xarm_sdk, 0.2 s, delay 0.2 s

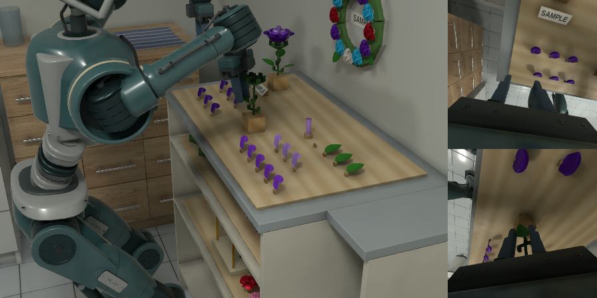R 449 19 101, 11 -17 -98, 82 57 -1, 26. L 445 323 180, 0 0 -100, -5 -100 0, 46. Base. Camera -158 -1390 713, 32 83 -45, 93 -37 -2
right.set_servo_cartesian([448.8, 19.0, 101.3, -179.7, 11.4, 124.8])
right.set_gripper_position(202)
left.set_servo_cartesian([444.8, 323.5, 179.5, 180.0, -0.1, -3.0])
left.set_gripper_position(354)
base.move(0.0, 0.0, 0.0)

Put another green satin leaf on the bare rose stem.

right.set_servo_cartesian([448.9, 18.9, 101.4, -179.7, 11.5, 124.8])
right.set_gripper_position(295)
left.set_servo_cartesian([444.7, 323.6, 179.8, 180.0, -0.1, -3.0])
